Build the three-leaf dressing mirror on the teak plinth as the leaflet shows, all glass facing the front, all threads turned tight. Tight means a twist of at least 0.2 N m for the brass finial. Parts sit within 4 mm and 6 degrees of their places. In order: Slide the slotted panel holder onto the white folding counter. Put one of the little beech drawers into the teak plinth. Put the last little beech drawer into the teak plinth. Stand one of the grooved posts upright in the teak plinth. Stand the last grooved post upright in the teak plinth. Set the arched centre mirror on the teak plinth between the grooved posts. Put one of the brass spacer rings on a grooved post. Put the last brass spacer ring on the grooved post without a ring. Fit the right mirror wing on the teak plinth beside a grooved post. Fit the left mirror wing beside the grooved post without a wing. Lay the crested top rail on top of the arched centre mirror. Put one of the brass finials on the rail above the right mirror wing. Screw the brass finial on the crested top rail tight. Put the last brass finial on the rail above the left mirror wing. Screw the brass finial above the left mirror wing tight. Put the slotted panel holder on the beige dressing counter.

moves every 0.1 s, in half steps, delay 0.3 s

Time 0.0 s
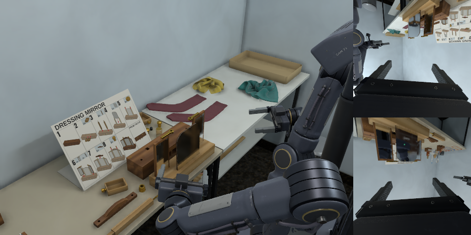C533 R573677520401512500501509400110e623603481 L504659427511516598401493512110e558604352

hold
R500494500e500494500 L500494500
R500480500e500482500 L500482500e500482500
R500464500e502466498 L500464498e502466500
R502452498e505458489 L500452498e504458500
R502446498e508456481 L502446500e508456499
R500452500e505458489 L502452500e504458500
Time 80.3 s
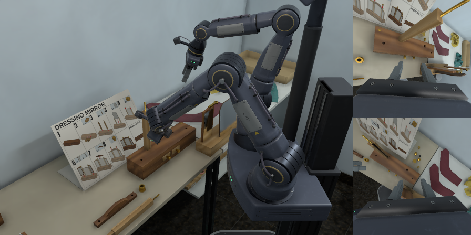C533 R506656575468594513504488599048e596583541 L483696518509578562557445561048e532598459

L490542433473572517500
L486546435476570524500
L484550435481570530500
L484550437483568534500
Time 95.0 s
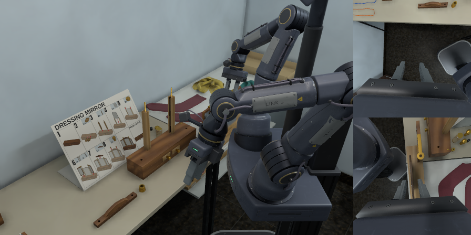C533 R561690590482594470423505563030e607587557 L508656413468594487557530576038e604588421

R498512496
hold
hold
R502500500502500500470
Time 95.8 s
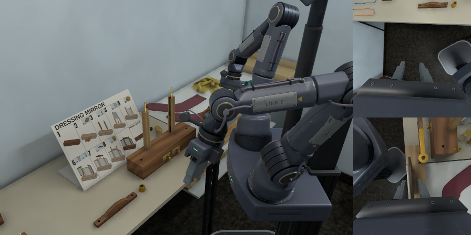C533 R559699587483594470423506563030e600586563 L508656413468594486557530576038e604588421

hold
R498498502500500500500
hold
hold
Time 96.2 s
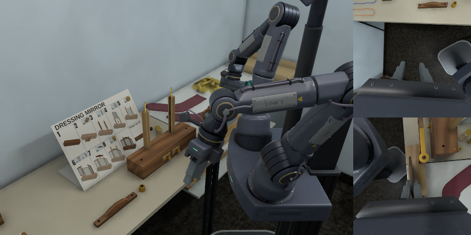C533 R559699586483594470423506563006e600586563 L508656413468594487557530576038e604588421

hold
R498476500
R498450500
R500428500
R506414497e557514445
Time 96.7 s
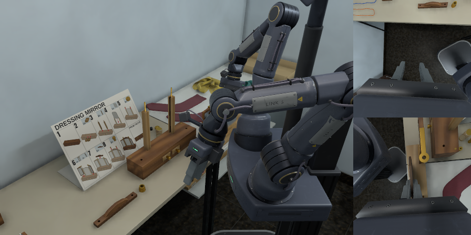C533 R559699586483594469423507563006e600586563 L508656413468594487557530576038e604588421

R523398490e564520430
R539386482500500502500e571530417
R540382472e563534420
R529382461500500502500e550534429
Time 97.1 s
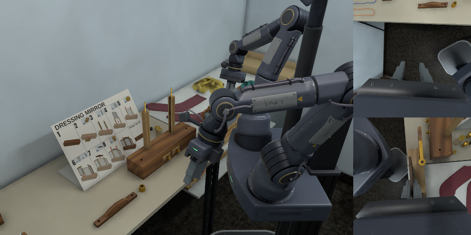C533 R559686586483594470423507563006e611588554 L508656413468594486557530576038e604588421

R498388454500500502500e527522449
R467392449500500504500e509510467
R433410446
R411426446500500502500
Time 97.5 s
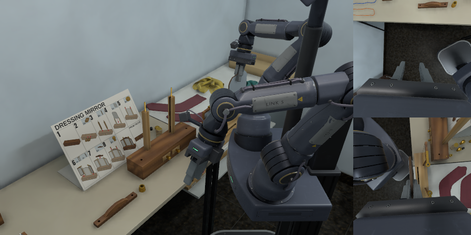C533 R567661581483594470423506563006e624594537 L508656413468594486557530576038e604588421

R395438447500500502500
R387446452500500504500e452470529
R385454454500500504500e443468535
R379458455e436466546
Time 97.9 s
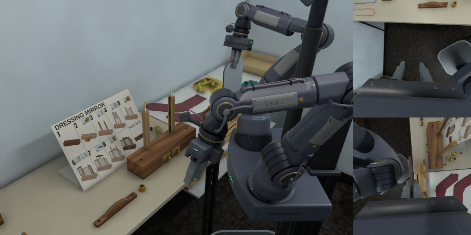C533 R555641569482594472423504564006e623594534 L508656413468594486557530576038e604588421

R378466459e431468557
R376472461500502504500
R372476464
R374482467
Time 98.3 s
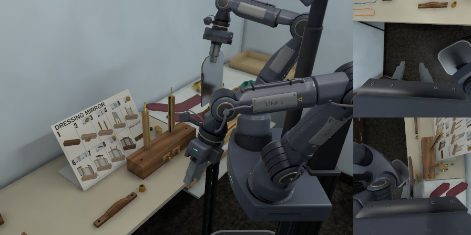C533 R531631559481594473423502564006e612588541 L508656413468594486557530576038e604588421

R375490473498500504500
R378496481
R402512501
R426526521
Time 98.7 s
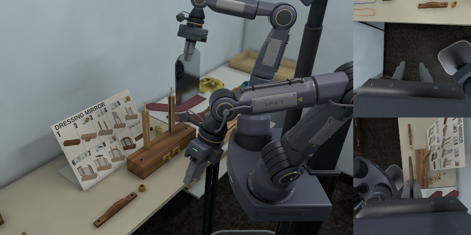C533 R505626551480595475423501564006e593583558 L508656413468594487557530576038e604588421

R452526527
R472520521
R487510511
R496502504
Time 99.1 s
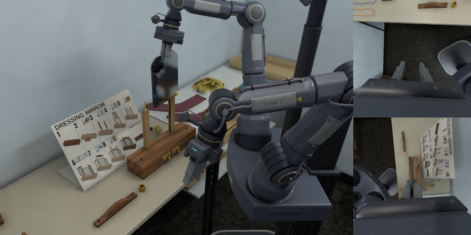C533 R483629551479594474423500564006e571589580 L508656413468594487557530576038e604588421

hold
hold
hold
hold
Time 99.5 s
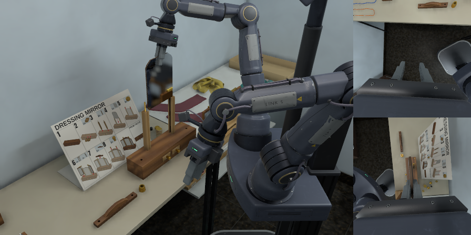C533 R479632554478594474423500564006e567591583 L508656413468594486557530576038e604588421

hold
R506496499
hold
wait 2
R502496500
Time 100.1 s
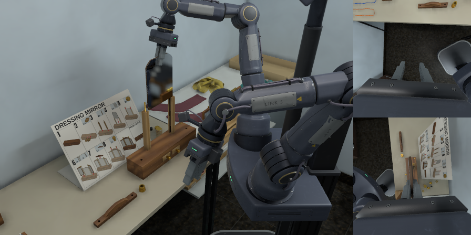C533 R479632554478594474423500564006e568591583 L508656413468594486557530576038e604587421

R500498502
R496500504
R495500507
R495500507
R497502506
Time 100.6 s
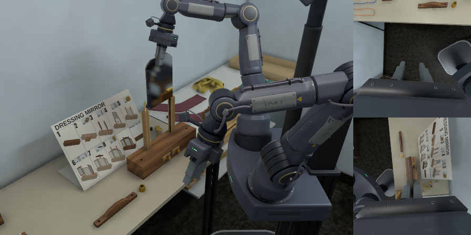C533 R479632554478594474423500564006e568591583 L508656413468594486557530576038e604587421

R498504504
R500506502
R502506502
R504506500
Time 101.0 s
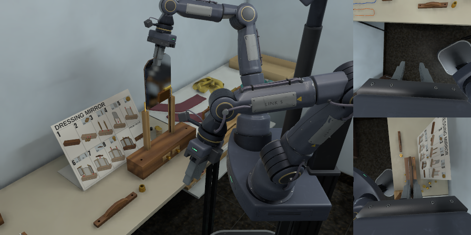C533 R477633555478594474423500564006e566592584 L508656413468594486557530576038e604587421

R504506500
R504502500
hold
R504496500
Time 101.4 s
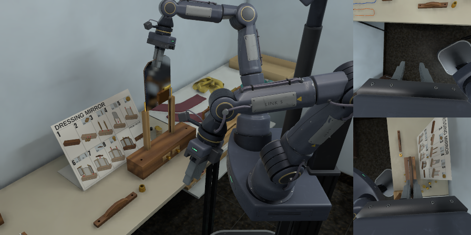C533 R477636555478594474423500564006e566592584 L508656413468594486557530576038e604587421

hold
R504500500
R502520500e505502506
R502546500e505504508
R504568500e505504506
R504576500e503504506
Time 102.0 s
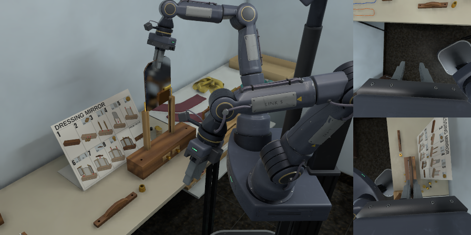C533 R477636556478594474423500564006e566592584 L508656413468594486557530576038e604587421

R504580500500500500500e497506510
R504580502
R504580502
R504578500500500500500
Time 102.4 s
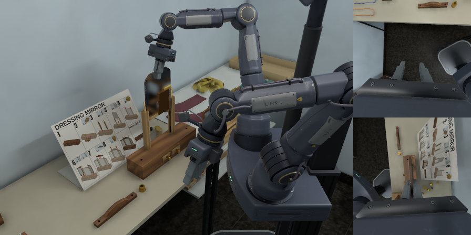C533 R477650555478594474423500564006e567592585 L508656413468594486557530576038e604588421

R504578500
R504574500
R502554502
R504534500
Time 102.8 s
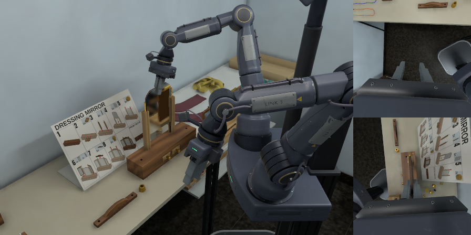C533 R477669556478594474423500564006e564595588 L508656413468594486557530576038e604588421

R504520500
R502512500
hold
hold
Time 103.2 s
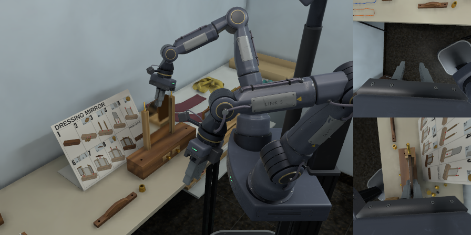C533 R477682556478594473423500564006e560598592 L508656413468594486557530576038e604588421

R504500498500500502516
hold
R502500500
R500500500498500500500
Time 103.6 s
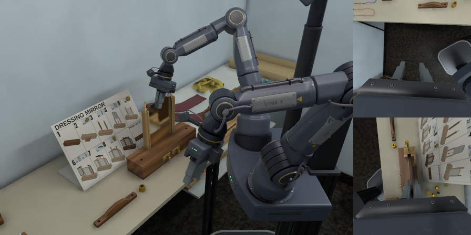C533 R477684556478594474423500564006e559599592 L508656413468594486557530576038e604588421

hold
R502500500
hold
hold
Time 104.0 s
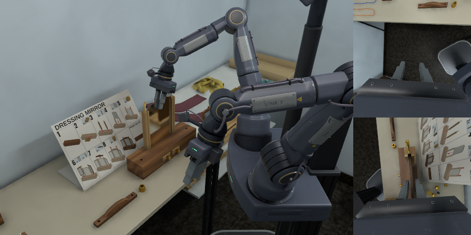C533 R477684556477594474423500564022e559599592 L508656413468594486557530576038e604588421

hold
hold
hold
hold
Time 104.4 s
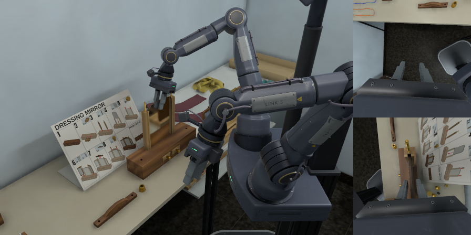C533 R477684556477594473423500564022e559599592 L508656413468594486557530576038e604588421

R509472507
R513446515500500500522
R515430529504504500500
R506428542506510499500
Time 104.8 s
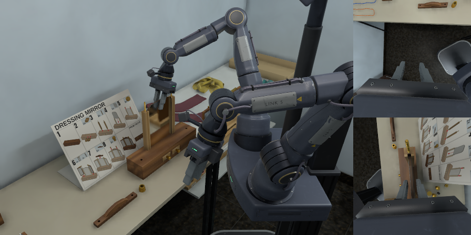C533 R477684556478594473423500564022e559599592 L508656413468594486557530576038e604588421

R484456566512518501500e510494495
R458494586518526502500e480514518
R443524600518532504500
R441538598516534505500
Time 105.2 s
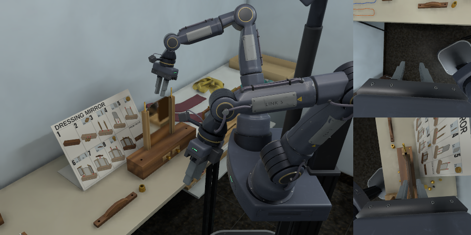C533 R479669563476594478427497568030e567594587 L508656413468594487557530576038e604588421

R442554594509532505500
R447568583497530508500
R455586574487526509500
R464594562479520508500 L502498500
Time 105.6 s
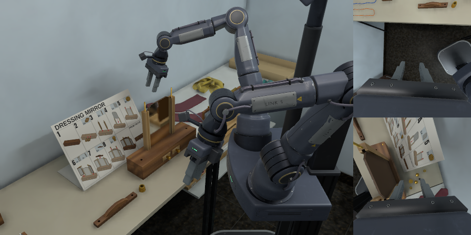C533 R467675584471596495444487582044e560598592 L508656413468594486557530576038e604587421

R473606551478516506500e469576557
R480616542482514504500e471582555
R485620534490508503500
R489624529
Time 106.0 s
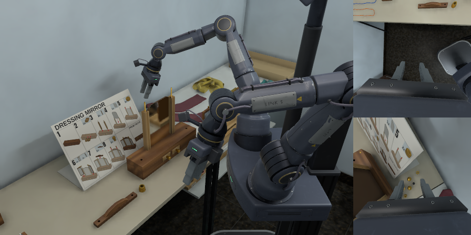C533 R457694599465593490460495592044e551609601 L508656413468594487557530576038e604587421

R486614519
R483598510
R484572499
R486546495
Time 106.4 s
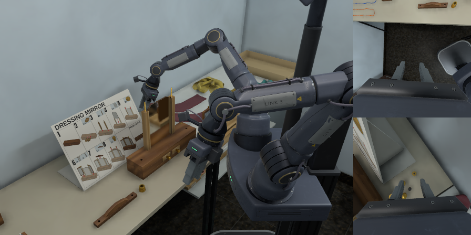C533 R453721607464592486465500594044e544627611 L508656413468594486557530576038e603588421

R491522495
hold
hold
hold
